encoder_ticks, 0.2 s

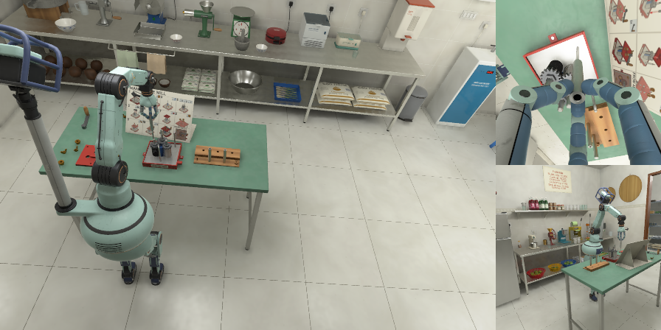R joints 10 16 98 2 59 42, 468 -83 256, 0 0 -100, 60 -80 0, 12, tips 0 -15 146, 11 6 146, -13 7 146. Torso joints 279. Base. Camera -977 -458 1437, 68 -11 -73, -3 -99 11
2164,2228,3160,2067,2718,2527,12,0,-15,146,11,6,146,-13,7,146,279,0,0,2048

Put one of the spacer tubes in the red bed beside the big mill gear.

2163,2233,3164,2068,2708,2527,0,0,-5,142,-1,-2,139,0,1,139,279,0,0,2048
